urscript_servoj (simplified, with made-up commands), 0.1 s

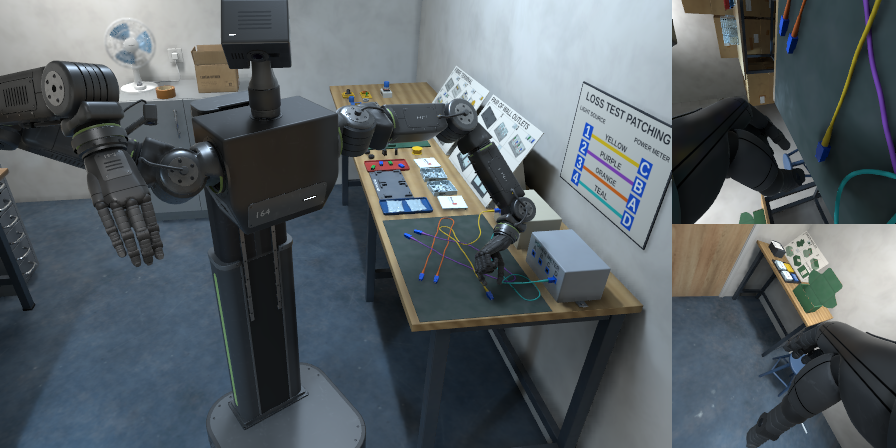R joints 33 123 0 121 -63 70 -153, 360 -349 482, 0 0 -100, 100 0 0, 81, tips 13 -10 103, 18 89 104, 3 90 105, -11 90 102, -24 88 86. L joints 68 86 -116 78 -12 65 -11, 355 449 48, 63 -34 -70, 48 88 0, 14, tips 13 -21 104, 13 -58 105, 6 -36 62, -8 -34 55, -18 -33 50. Torso joints 760. Base. Camera 967 -453 836, -71 48 -52, 57 82 -1
right: servoj([0.5785, 2.1500, -0.0083, 2.1193, -1.0959, 1.2157, -2.6624])
right: rq_move(0)
right: set_thumb([0.013, -0.010, 0.103])
right: set_index([0.018, 0.089, 0.104])
right: set_middle([0.003, 0.090, 0.105])
right: set_ring([-0.011, 0.090, 0.102])
right: set_little([-0.024, 0.088, 0.086])
left: servoj([1.1788, 1.5092, -2.0167, 1.3554, -0.2127, 1.1332, -0.1898])
left: rq_move(211)
left: set_thumb([0.013, -0.021, 0.104])
left: set_index([0.013, -0.058, 0.105])
left: set_middle([0.006, -0.036, 0.062])
left: set_ring([-0.008, -0.034, 0.055])
left: set_little([-0.018, -0.033, 0.050])
set_torso([0.760])
set_base([0.000, 0.000, 0.0000])

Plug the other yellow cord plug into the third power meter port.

left: servoj([1.1552, 1.4932, -2.0277, 1.3399, -0.1718, 1.1275, -0.2264])
left: set_thumb([0.013, -0.020, 0.104])
left: set_index([0.013, -0.058, 0.106])
left: set_middle([0.006, -0.037, 0.061])
left: set_ring([-0.008, -0.034, 0.054])
set_base([0.000, 0.000, 0.0001])
